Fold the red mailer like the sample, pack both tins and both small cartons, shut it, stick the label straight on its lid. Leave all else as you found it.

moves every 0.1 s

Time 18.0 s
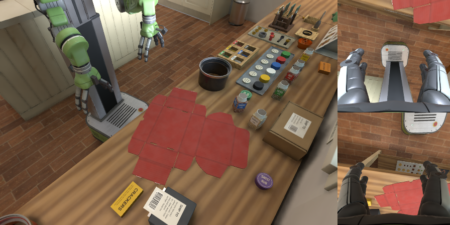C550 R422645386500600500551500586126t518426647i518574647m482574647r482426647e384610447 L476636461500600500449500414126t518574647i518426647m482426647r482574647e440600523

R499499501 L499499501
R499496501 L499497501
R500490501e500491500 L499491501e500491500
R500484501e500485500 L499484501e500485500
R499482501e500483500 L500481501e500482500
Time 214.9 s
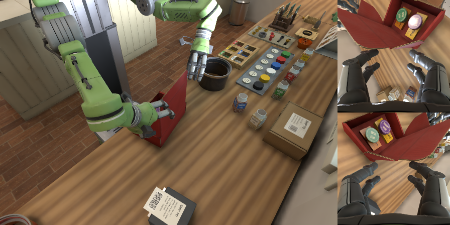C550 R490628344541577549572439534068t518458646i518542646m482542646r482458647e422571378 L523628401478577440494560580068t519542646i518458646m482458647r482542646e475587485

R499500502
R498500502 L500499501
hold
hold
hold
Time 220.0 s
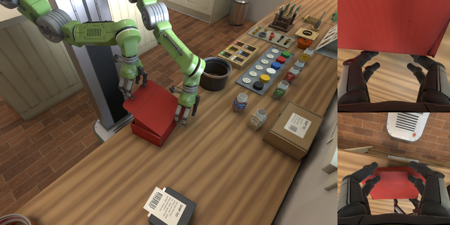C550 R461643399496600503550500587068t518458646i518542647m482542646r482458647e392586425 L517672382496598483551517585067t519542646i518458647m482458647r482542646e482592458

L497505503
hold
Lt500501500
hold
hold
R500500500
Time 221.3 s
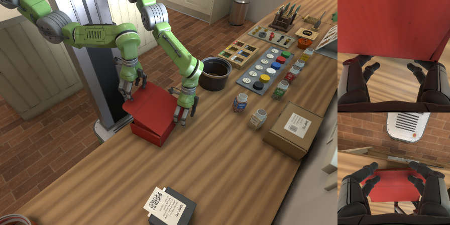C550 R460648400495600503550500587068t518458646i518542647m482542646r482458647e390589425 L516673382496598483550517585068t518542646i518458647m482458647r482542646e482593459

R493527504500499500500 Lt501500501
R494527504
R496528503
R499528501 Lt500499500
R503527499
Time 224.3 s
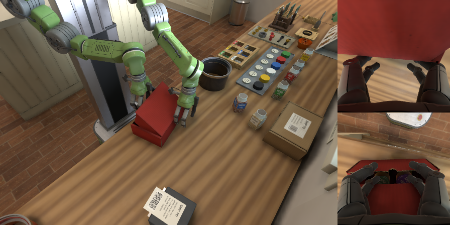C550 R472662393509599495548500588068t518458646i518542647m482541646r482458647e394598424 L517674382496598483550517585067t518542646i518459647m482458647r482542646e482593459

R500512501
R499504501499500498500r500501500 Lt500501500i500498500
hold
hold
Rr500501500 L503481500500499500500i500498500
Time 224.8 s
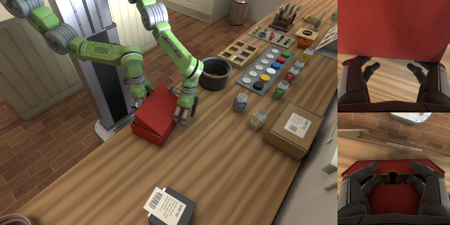C550 R472665393513599494548500588068t518458646i518542647m482542646r482458647e392600425 L517673382496598483550517585068t518542646i518458646m482458647r482542646e482593458

L506463500500498500500t500500501
Rm500500501 L504452501
L496454503501499500500i500501500
L482463507503500500500
R500500500 L468475511506500500500
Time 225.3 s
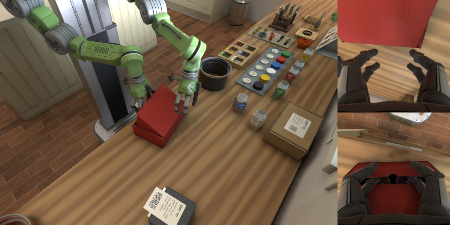C550 R472665393513599494548500588068t518458646i518542647m482542647r482458647e392600425 L515653383497599484548516586069t518542647i518457646m482458647r482542646e480587461

L461489514507500501500t500500499
R499500501499500499500 L462498514507500501500
R498501502497500495500 L475507510
R496503502495500491500 L490511504
R495503502493500488500m500500499 L497515502501500501500
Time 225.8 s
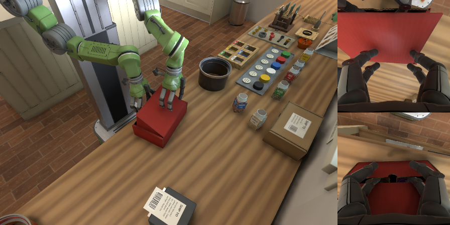C550 R472666393519598490548500588068t518458646i518542647m482542647r482458647e388600426 L502652388497600492548509587069t518543646i518458646m482458647r482542646e474586465

R494502502493500488500 L498515502t500499501
R495501502496500492500 L499511502
Rr500499500 L499506501
Rm500499500
hold
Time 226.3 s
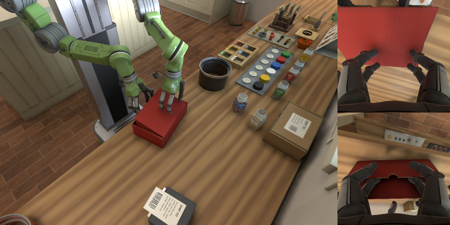C550 R471666394530594484548500588068t518458646i518542647m482543646r482459647e380601429 L501655389496600493548508588069t518542647i518458646m482458647r482542646e474587464

hold
R499493500r500498500 L500503501
R497486500500500500500
R492477500502500503500
R486471500504500507500m500499500
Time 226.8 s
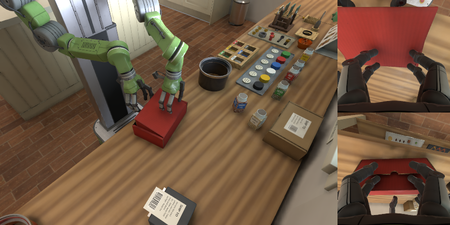C550 R468660393527595486547500588068t518458646i518542647m482542646r482458647e379599430 L501656389496600493548508587068t518542647i518458646m482458647r482542646e474587464

R485471493506500511500
R486476483507500513500 L500503501
R491480470507500514500r500501500 L501506500
R496485463507500513500 L503510499
R499491473504500508500 L503512498t500501500
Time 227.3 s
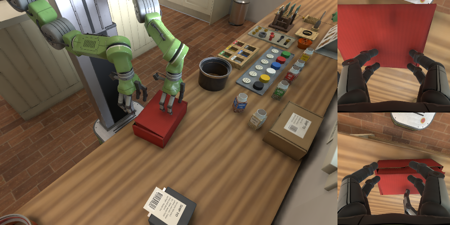C550 R463650383508600496547499588068t518458646i518542647m482542647r482458647e392594425 L502657388496600493548508587068t518541647i518458646m482458647r482542646e474587463

L501513500
L498511501
L497509503
R499499501 L498509503
R500500500500500501500 Lr500500501
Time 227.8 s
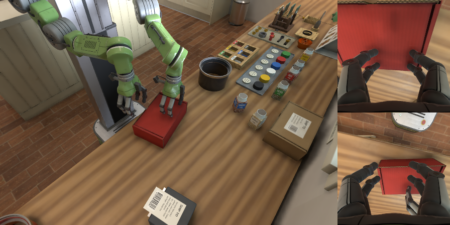C550 R462649380505600497547500588068t518458646i518542647m482542647r482458647e395594423 L502661388497600493548508587069t518542647i518458646m482458647r482541645e474589463

hold
Lr500501502
hold
hold
R503501489501507496500t500506500i500495500m500494500r500506500 L499491504499503502500t500494500i500506500m500506500r500494501
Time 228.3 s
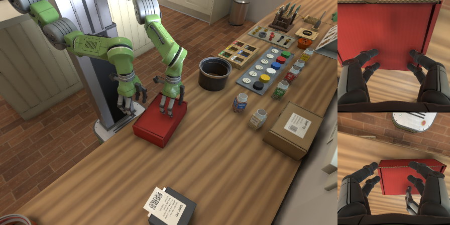C550 R463650380505600498548500588068t518458646i518542647m482542647r482458647e395594423 L502661388498600493548507587069t518542647i518458646m482458647r482541646e474589463

R506502477503513492500t500511500i500489500m500489500r500511500 L500478507499508502500t500489500i500511500m500511500r500488501
R507502470503516490500t500512500i500488500m500488500r500512500 L502478508499513501500t500488500i500512500m500512500r500488500
R506502471503516490500t500512500i500488500m500488500r500512500 L502489511500517500500t500488500i500512500m500512500r500488500
R505502472503516490500t500501500i500498500m500498500r500502500 L502496512501518499500t500493500m500507500r500497500
R506502472503516489500t500509498i500487497m500487497r500513497 L502497512500519499500t500488497i500517496m500518496r500483496
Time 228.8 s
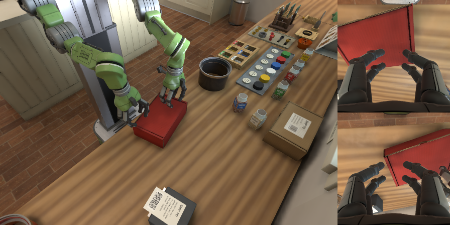C550 R467651365522598501569484570042t518471646i518529647m482528647r482471647e398595419 L503654393496600494569507572037t518526647i518473646m482473647r482528647e474587467

R507502472502516490500t500502500i500497500m500498500r500502500 L502497512500519500500t500498500i500501500m500502500r500498500
R507503471502516490500t500504500i500495500m500496500r500505500 L503497513501519500500t500498500i500502500m500503500r500498500
R507502472502516490500t500503500i500494499m500494499r500506499 L503497512501519499500t500489497i500514496m500514495r500486496
R507503472503516490500t500515495i500477492m500477492r500523492 L502498512500519499500t500500501i500500501m500499501r500500501
R507502471503516490500t500501500i500498500m500498500r500502500 L502498512500519499500r500502501
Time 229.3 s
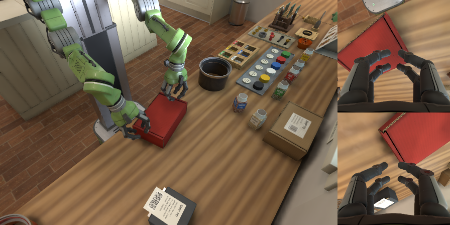C550 R471652351537593498581469549021t518480645i518517644m482517644r482483644e401597414 L504653398495600496588506547015t518516645i518485644m482486644r482515644e473589471

R506503471503516490500i500506502m500506502r500494502 L503497512501518499500t500507502m500491503
R507502470502516490500t500493503 L503497512501518499500
R508503469502516490500m500507502r500493502 L502497512500519499500
R508503469502516490500t500499501 L502498513500519499500
R508503470503516490500 L502497512500519499500
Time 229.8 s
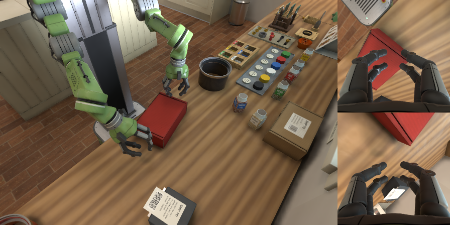C550 R476654333552585489584450520029t518477647i518523646m482523646r482477647e403598407 L505651405496600498599504512030t518523647i518477646m482477647r482522646e472590474

R508503470503516490500 L502497512501519499500
R508503469502516490500 L503497512501518499500
R507503470502516490500 L503497512500518499500
R505502471503516490500 L502498513500519499500
R501501474503516490500 L502498513501519499500
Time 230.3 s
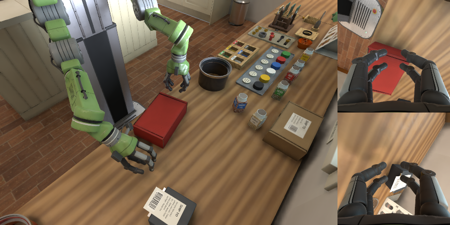C550 R480656316562575478576436494030t518477647i518523646m482523646r482477647e406599399 L507650411497600500597503478030t518523647i518477646m482477647r482523646e471591478

R495501477502516490500 L502497512501519499500
R488501479502516490500 L502497512500519499500
R485501479503516490500 L502497512500517499500
R487505476503515491500 L501499509501511500500
R493511474502514492500
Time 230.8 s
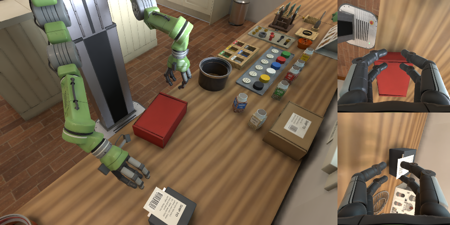C550 R475657305566567465561426472030t518477647i518523646m482523646r482477647e404601396 L508649416498600501588502453030t518523647i518477646m482477647r482523646e469592481

R506517476501509495500
R517518482
R516511491
L500499501
hold
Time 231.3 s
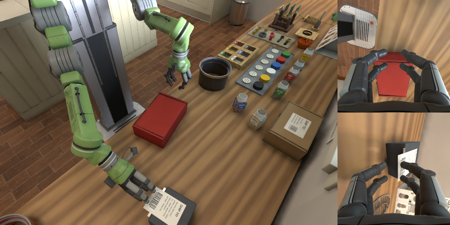C550 R479664296566564461555423467030t518477647i518523646m482523646r482477647e408601389 L508649415498600501588502453030t518523647i518477646m482477647r482523646e470592481

Le500506500
hold
hold
hold
hold
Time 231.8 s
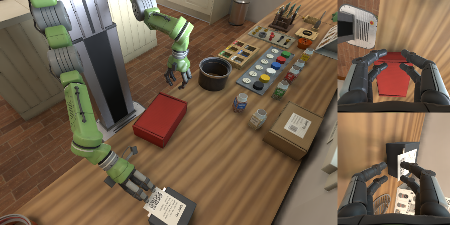C550 R479664296566564461555423467030t518477647i518523646m482523646r482477647e408601389 L508649416498600501588502453030t518523647i518477646m482477647r482523646e470593481

L499500501
L499500501
hold
hold
hold
R505499497t500506500i500495500m500495500r500505500
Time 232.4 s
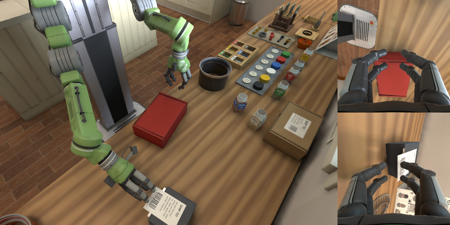C550 R479664297566564461555423467030t518477647i518523646m482523646r482477647e408601389 L508649415498600501588502453030t518523647i518477646m482477647r482523646e470593481

R510498493
R513497491500499500500t500506500m500495500r500505500
R512498493t500506500i500495500m500495500r500505500
R507498496t500506500i500495500m500495500r500505500
R502498499t500506500m500495500r500505500
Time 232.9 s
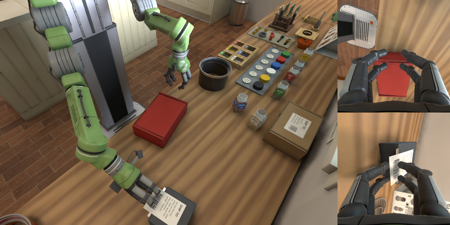C550 R485663292566564462556423468014t518486647i518516647m482516647r482484647e412598383 L508649415498600501588502453030t518523647i518477646m482477647r482523646e470593481

Rt500506500i500495500m500495500r500505500
Rt500506500i500495500m500495500r500505500
Rt500506500i500495500m500495500r500505500
Ri500495500m500495500r500505500
Rt500501500i500499500m500499500r500505500
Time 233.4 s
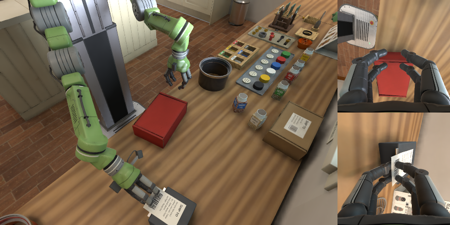C550 R485663293566564462556423468001t518494648i518511647m482510647r482491647e412598383 L508649416498600501588502453030t518523647i518477646m482477647r482523646e470593481

Rt500504498i500496498m500495498r500504498
Rt500511495i500487494m500486494r500512494
Rt500517491i500478489m500477488r500519489
Rt500518490i500475487m500475486r500522487
Rt500516491m500475486r500520488
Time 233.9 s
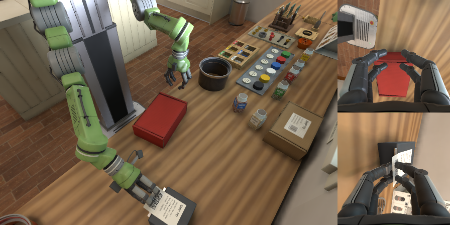C550 R485662292566564461555423468000t518496646i518509646m482509646r482495645e412598383 L508649416498600501588502453030t518523647i518477646m482477647r482523646e470593481

Rr500519489
hold
R499501502m500476487r500518490
R501494500
R505487498
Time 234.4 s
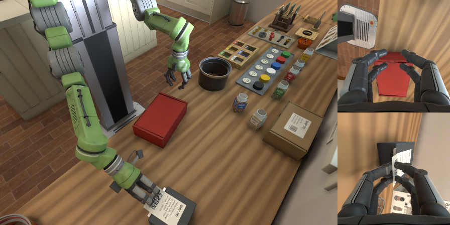C550 R485661292567564461555423468000t518497646i518508646m482508646r482496645e412598383 L508649415498600501588502453030t518523647i518477646m482477647r482523646e470593481

R507480497
R507476496
R508474496
R509475496 L500500501
R509474496i500477487r500516492
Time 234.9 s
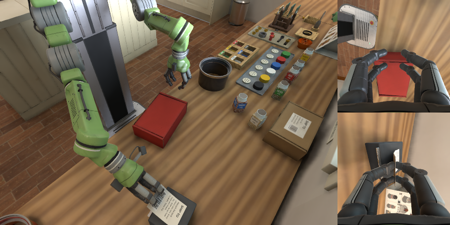C550 R489650290566564462555423467000t518497645i518508646m482507646r482497644e414594382 L508649415498600501588502453030t518523647i518477646m482477647r482523646e470593481

R507474497
R502471499
R498471504500499500500
R496480516500492500500
R497491528500485500500
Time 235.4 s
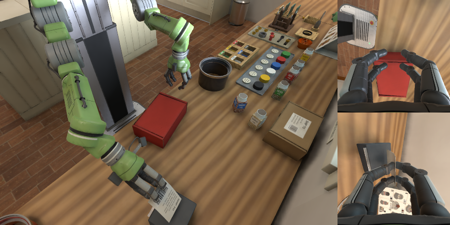C550 R490638290567564462556423468000t518497645i518508646m482507646r482497644e413591383 L508649415498600501588502453030t518523647i518477646m482477647r482523646e470593481

R497498534500481500500
R497499535500479500500
R497499535500479500500
R498499535500479501500
R498499536500479501500i500476486
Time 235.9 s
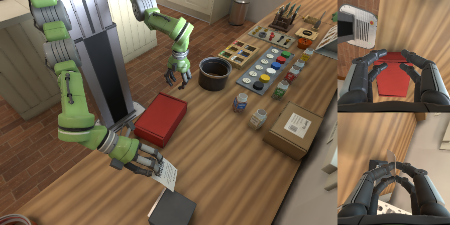C550 R489637307575565486564424489000t518497645i518508646m482507646r482497644e410592386 L508649415498600501588502453030t518523647i518477646m482477647r482523646e470593481

R498498536501479500500
R497498536501480500500
R498499535501480500500
R498499535500479500500
R498499535500479501500r500515493
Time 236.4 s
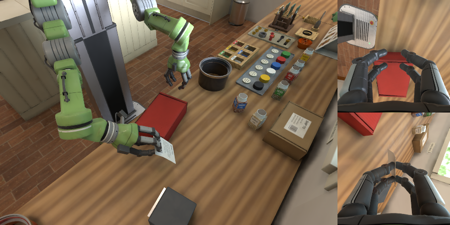C550 R488636326574565513564424511000t518497645i518508646m482507646r482497644e409592388 L508649415498600501588502453030t518523647i518477646m482477647r482523646e470593481

R498499536501479501500
R499499536501479501500
R499499536501479500500
R499499536500479500500
R499498536500479500500
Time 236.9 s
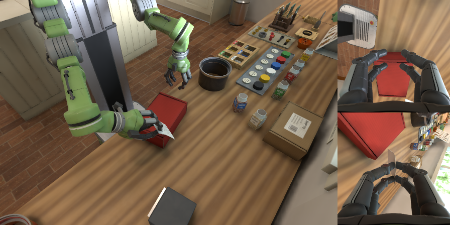C550 R487636346563566540556425536000t518497645i518508646m482507646r482496644e411590389 L508649415498600501588502453030t518523647i518477646m482477647r482523646e470593481

R499498536501479501500
R499499536501479501500
R499499536501479501500
R499499537500480500500
R501500538500481500500
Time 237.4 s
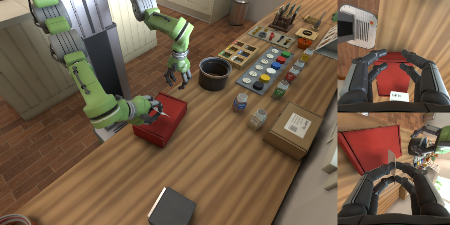C550 R486636363546567559542426552000t518497645i518508646m482507646r482496644e415587391 L508649415498600501588502453030t518523647i518477646m482477647r482523646e470593481

R508508543501486500500
R515515544501491501500t500514493i500475485m500477487r500515493
R511513530
R504504512
hold
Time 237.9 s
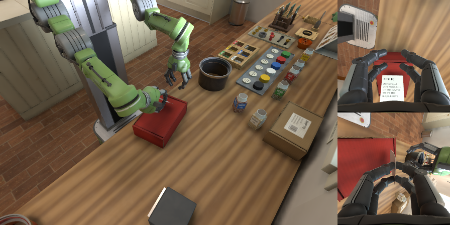C550 R490640381534567566533426558000t518497646i518508646m482507646r482496644e417590397 L508649416498600501588502453030t518523647i518477646m482477647r482523646e470593481

hold
hold
hold
L499499501
hold
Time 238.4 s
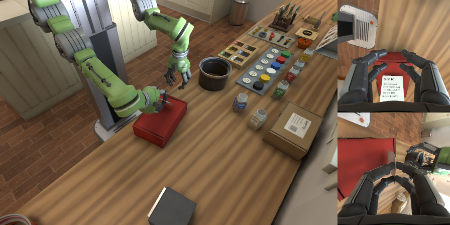C550 R490640381534567566533426558000t518497646i518508646m482507646r482496645e417590397 L508649415498600501588502453030t518523647i518477646m482477647r482523646e470593481

hold
Rr500514494
hold
hold
R499507500
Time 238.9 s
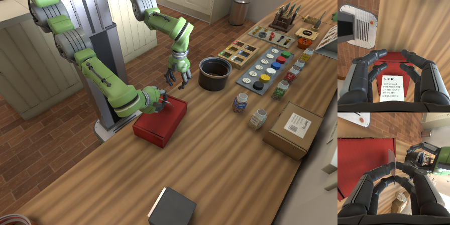C550 R490640381534567566533426558000t518497646i518508646m482507646r482496645e417590397 L508649415498600501588502453030t518523647i518477646m482477647r482523646e470593481

R499515500
R497518498
R496516494 L498500498
R494515492 L489502483
R494515491 L480504466
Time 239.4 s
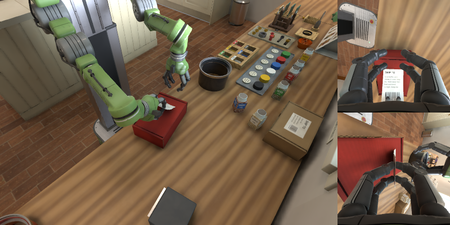C550 R488649378534567566533426558000t518497646i518508646m482507646r482496645e418592395 L505650411498600502588502453030t518523647i518477646m482477647r482523646e470593479

R493516491 L476505456
R494515491i500474484 L475508455
R494515492 L477515459499500500500
R495514493 L480521467
R496509497 L487523480
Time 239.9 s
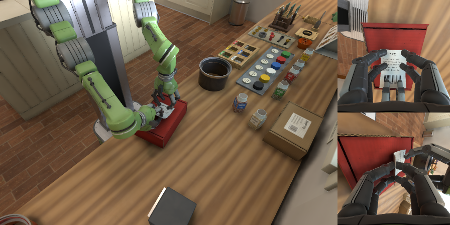C550 R485657373534567566533425558000t518497646i518508646m482507646r482496645e418595391 L494658390498600502588503453030t518523647i518477646m482477647r482523646e471592464

R499503500 L494520492
L499517500
L500514502
L499514503500500500500
Lr500503502
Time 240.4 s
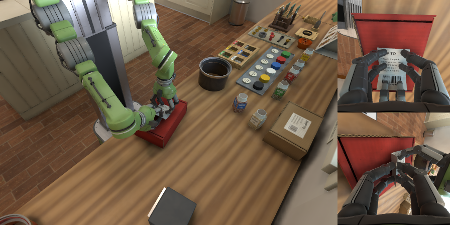C550 R485658373534567566533426559000t518497646i518508646m482507646r482496645e419595391 L494661388499600499588501452029t518522646i518477646m482476646r482520645e471594462

Lr500504502
L499513504t500499500i500504499m500503500r500500501
Rt500511494i500480489m500482490r500510496 Lt500496499i500509497m500508498r500494499
R500498500t500504498i500493497m500494497r500504499 Lt500492498i500514496m500513497r500490497
Rt500499500i500501500m500501500r500499500
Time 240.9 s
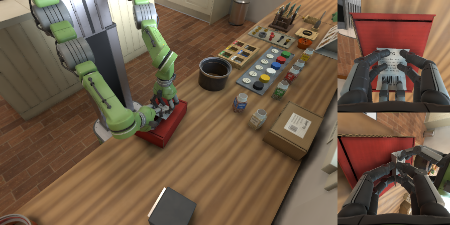C550 R485658373534567566533426558000t518496646i518508646m482508646r482496645e419595391 L494662388499600500588501452015t519518644i518487644m482478644r482514643e472594462

Rt500499500i500501500m500501500 Li500505498
Rt500498500i500502500m500501500r500498500 Lt500500501i500498501m500506500r500501501
Rt500498499i500503499m500502499r500497500 Lt500503502i500494502m500499501r500505502
Rt500493500i500506500m500506500r500493501 Lt500505503i500493503m500496502r500507503
Rt500487499i500511500m500512500r500485501 Lt500506503i500494502m500495502r500508503
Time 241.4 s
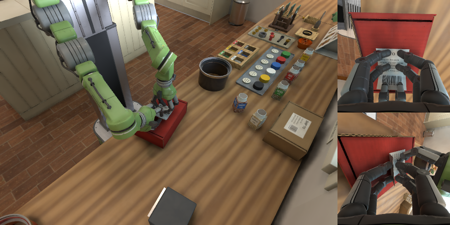C550 R485658373534567566533426558006t518490647i518511646m482511646r482491646e419595391 L494662388500600500588500452012t519514643i518487644m482486643r482512643e471594461

Rt500485499i500511501r500483501 Li500494502m500495502r500508503
Rt500488498i500507500r500483500 Lt500507503i500494502m500495502
Rt500493498i500503500r500487500 Li500494502r500507503
Rt500498499i500499500m500499500r500495500 Lm500495502r500507503
Rt500510498i500488496m500488496r500511497 Li500494502r500507503
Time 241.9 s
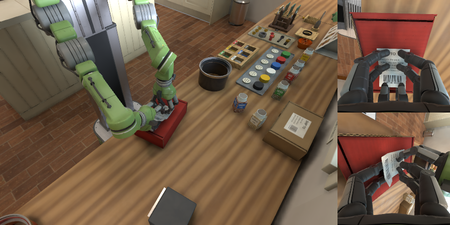C550 R486657374535567566533426558031t518473646i518520646m482520646r482477645e419595391 L494662388499600500588500452016t519516643i518484644m482483644r482514644e471594462

Rt500522494i500473489m500474489r500527491
Rt500530488i500463479m500464479r500539480
Rt500521491i500474486m500475486r500530485 Lt500507503m500495502r500508503
Rt500513496i500489496m500487495r500520491
R499495499t500506499i500498501m500496500r500511496
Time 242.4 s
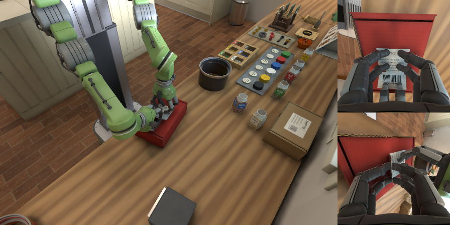C550 R485658373534567566533426558000t518489643i518501640m482503640r482491643e419595391 L494662388499600500588501452016t519515643i518483645m482482645r482514644e471594462

Rt500502500i500502502m500500502r500505499
R500496499t500499501i500504502m500502502r500502500
Rt500497501i500505502m500504502r500499500
Rt500497501i500507503m500505502r500498501
R500498499t500497500i500508503m500507502r500498500
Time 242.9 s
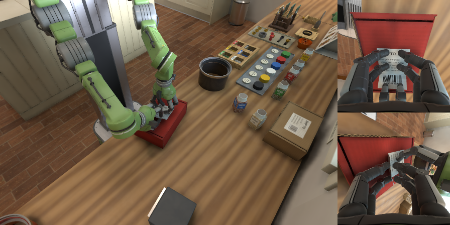C550 R485657373534567566533426558007t518485646i518507643m482508644r482487645e419595391 L493662388499600500588501452018t519516643i518483645m482482645r482515644e471594462

R500498499t500498500m500506502r500498500
R500498499500499500500t500498500i500505502m500505502r500498500
R499498498500492500500m500504501r500498500
R499499497500485500500i500503501
R499499496500481500500
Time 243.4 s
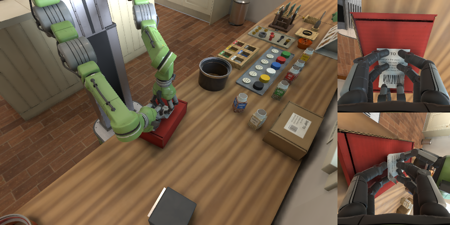C550 R485657373525566570525425562018t518480647i518514646m482514646r482483646e422593387 L493662388499600500588501452018t518516643i518483645m482482645r482515644e471594461

R499499496500480500500r500499500
R499498496500480500500r500501500
R498498495500483500500r500501500
R495498492499495500500
R493498489499509500500
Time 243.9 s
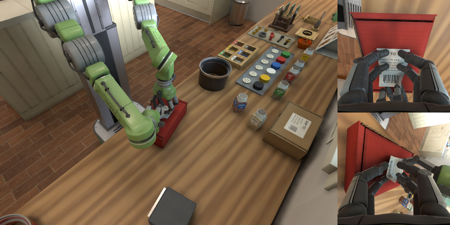C550 R484657371510566575511425565017t518482646i518515646m482515646r482481648e432586378 L494662388499600500588501452018t518516644i518482645m482481645r482515644e471594462

R491498486499518500500
R490497485499520500500
R490496484499520500500
R492495485499519500500
R495496489499513500500 Lt500505502i500497501m500497501r500506502
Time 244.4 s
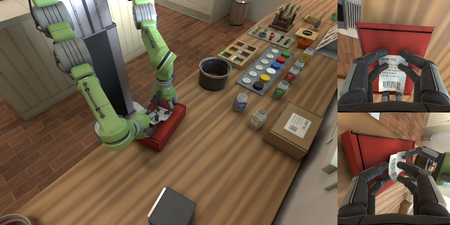C550 R480656365531566568529425559017t518482646i518515646m482515646r482484647e420591383 L493662387499600499588500452023t518519645i518480646m482480646r482518645e471594461

Rt500497501i500506501m500506501r500494499 Lt500506503i500496501m500496501r500507503
Lt501507503m500496501r500508503
Lt501508503i500496501m500495501r500509503
Rr500498500 Lt501509503i500496501r500510503
Lt501509504m500495502r500511504
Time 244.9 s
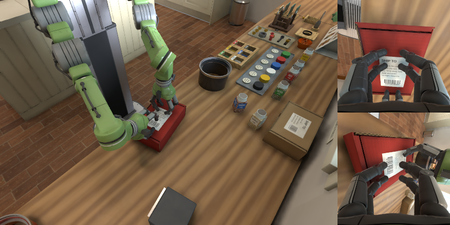C550 R480656363535567566532425558025t518479647i518520647m482520647r482479646e419592384 L493662388500600500588500452027t519520645i518477646m482477646r482519645e471594462

R502500502i500501500m500501500 Lt500509504r500512504
Lr500512504
R502500501 Lt500509503i500501500r500512503
Li500502500r500512503
Lm500499501r500512503
Lt500508502r500512503
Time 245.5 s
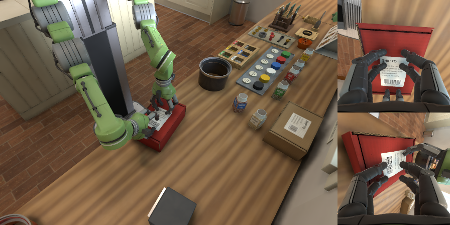C550 R480656364534567566532425558026t518479647i518521647m482521647r482479646e419592384 L493661388500600499588500452031t519523647i518477647m482475647r482522646e471594462

R495500492500501501500 L499508502502501502500m500500501r500512503
R485501475500502501500 L497498495502502502500m500500499r500512503
R481509468500503500500 L495497490501503502500r500512503
R484522474 L496503490t500501500m500501499
R489527487 L497507496t500495499r500499500
